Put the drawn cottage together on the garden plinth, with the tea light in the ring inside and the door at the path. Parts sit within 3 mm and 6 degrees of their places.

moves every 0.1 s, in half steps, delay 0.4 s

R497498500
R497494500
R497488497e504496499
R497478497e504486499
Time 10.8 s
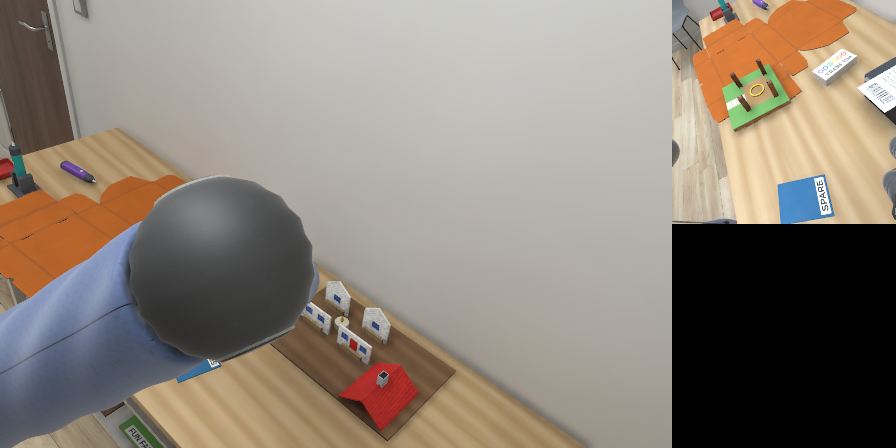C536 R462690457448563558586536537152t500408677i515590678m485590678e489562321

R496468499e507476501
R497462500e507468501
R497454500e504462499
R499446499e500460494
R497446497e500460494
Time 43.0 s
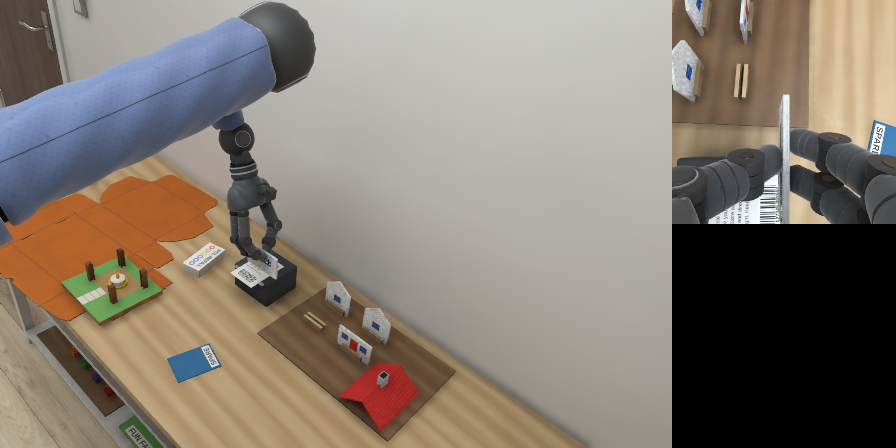C536 R475707505527591470433495426000t500488676i515511677m485511678e485567444

R373516528
R374520529
R374524527501500501500e419536552
R374526527e416536549
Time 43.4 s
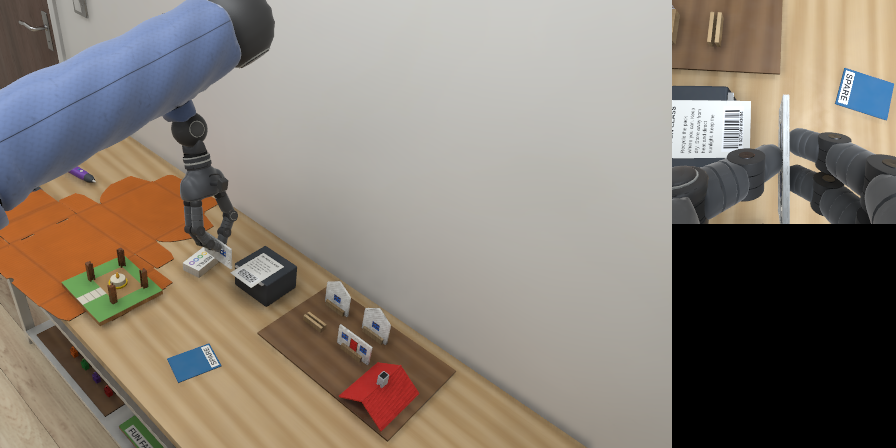C536 R448708511526592470432496427000t500488676i515511677m485511678e470564456

R374526527e414540547
R383528524e409532542
R402524521e407514537
R429516517e429510525
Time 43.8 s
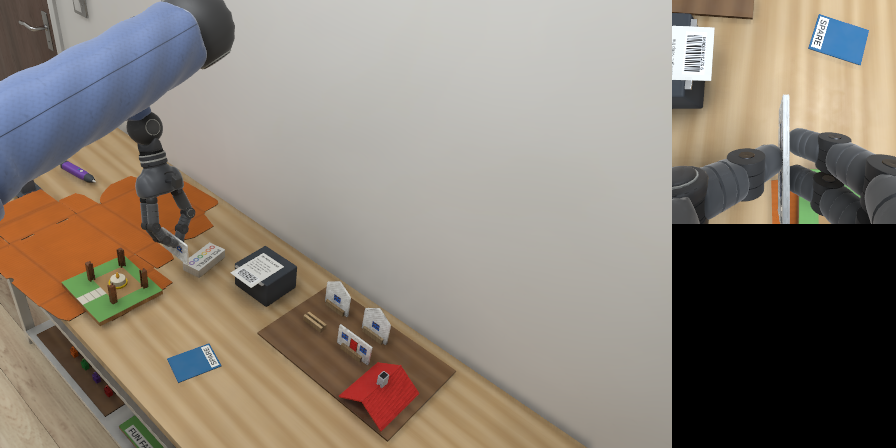C536 R421713517526592470432495427000t500488676i515511677m485511678e454570467

R453510510e462508513
R476506504
R490502499501500501500
hold
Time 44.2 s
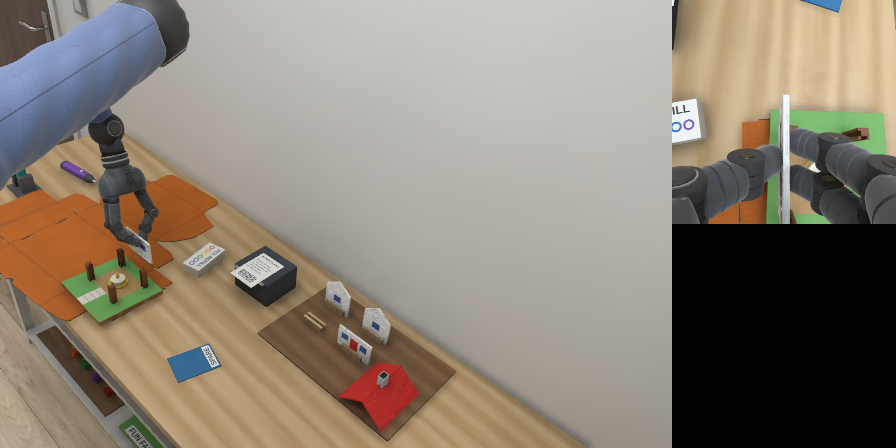C536 R399719522526592470432495427000t500488676i515511677m485511678e435575476

hold
hold
hold
hold
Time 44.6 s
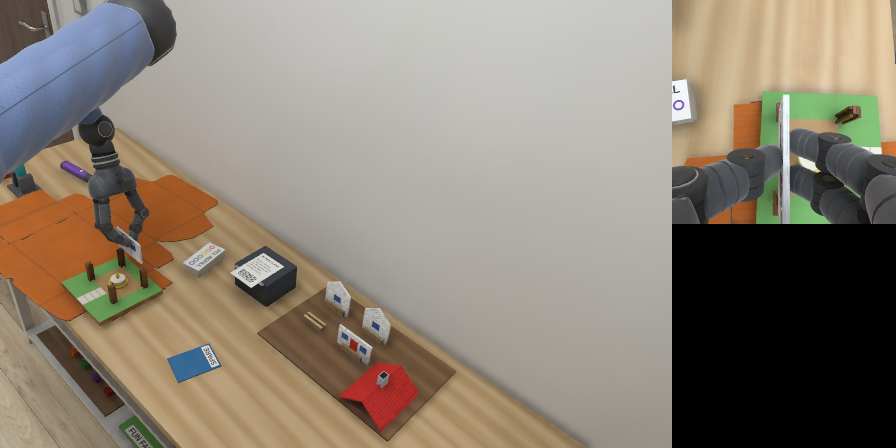C536 R394720523525592471432495427000t500488676i515511677m485511678e430576478

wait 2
R500500497499502501500
R503502497497504503500
R503502497494504503500
R501502499
R499502499
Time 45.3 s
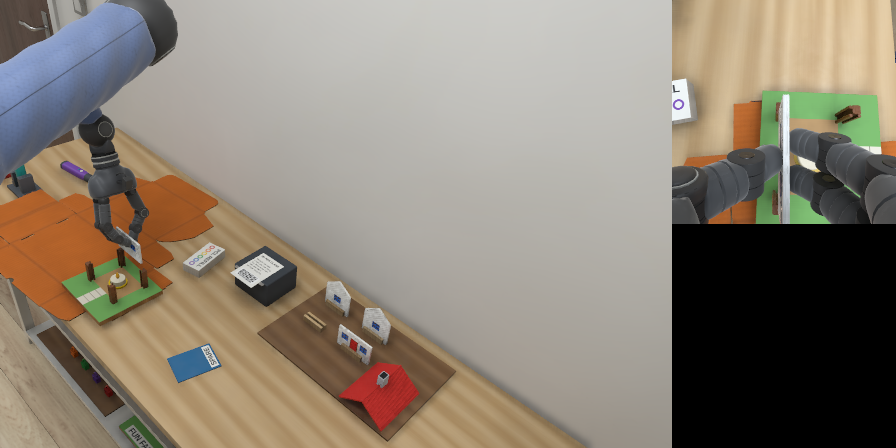C536 R394720523525592471432495427000t500488676i515511677m485511678e430576478

R497502497
R497502497
R499504499
R497506500
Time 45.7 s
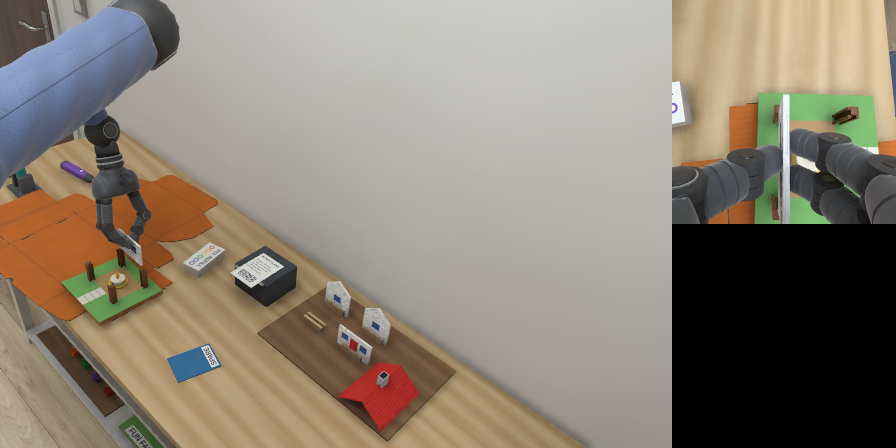C536 R395722522523592468430492429000t500488676i515511677m485511678e430578478

R497508500
R496510499
R497510497
R497506497
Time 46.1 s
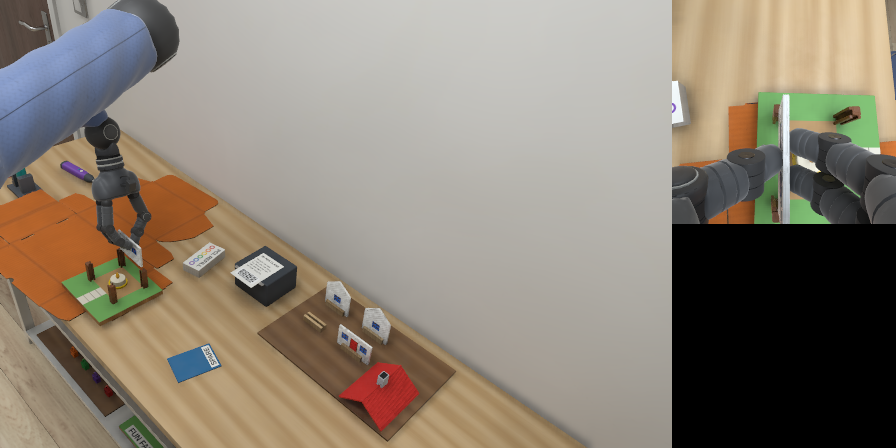C536 R395723522523592468430492429000t500488676i515511677m485511678e430579478

hold
hold
R499498499
hold
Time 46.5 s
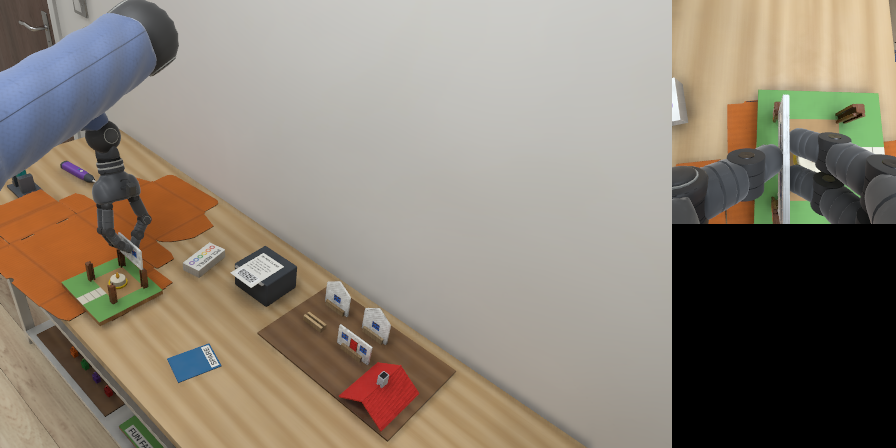C536 R395725522523592468430492429000t500488676i515511677m485511678e429581478

R499506499
R496522499
R496536499
R496540499
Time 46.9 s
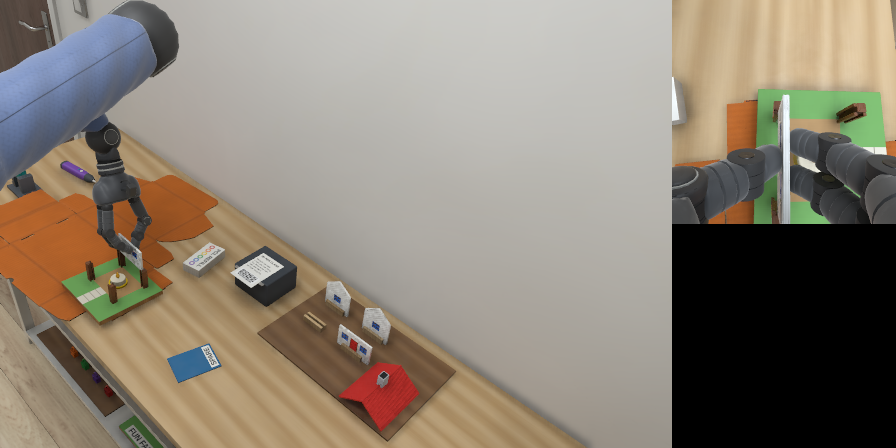C536 R395726522523592468430492429000t500488676i515511677m485511678e430581478

R497540497
R499536499
R499524499t500503499i500498500m500497499
Rt500499500i500499500m500499500
